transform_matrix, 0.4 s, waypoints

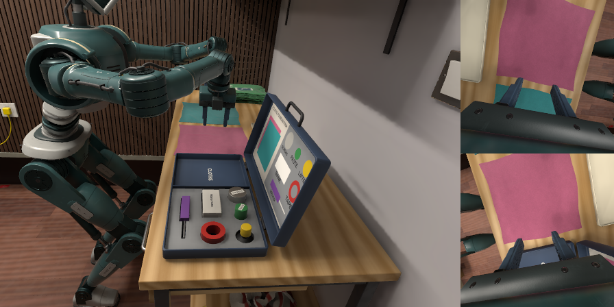R 453 -132 123, 0 25 -97, 100 -4 -1, 57. L 467 102 125, -1 -26 -96, -100 4 0, 57. Base. Camera 375 -997 474, 14 87 -47, 99 -11 8
right matrix: 0.044 0.999 0.001 0.453 0.966 -0.043 0.255 -0.132 0.255 -0.010 -0.967 0.123; gripper: 0.057
left matrix: -0.040 -0.999 -0.008 0.467 -0.964 0.041 -0.262 0.102 0.262 -0.003 -0.965 0.125; gripper: 0.057
base: 0.000 0.000 0.000

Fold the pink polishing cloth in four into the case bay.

right matrix: 0.044 0.999 0.001 0.451 0.966 -0.043 0.255 -0.133 0.255 -0.010 -0.967 0.015
left matrix: -0.041 -0.999 -0.005 0.465 -0.963 0.041 -0.268 0.100 0.268 -0.006 -0.963 0.016
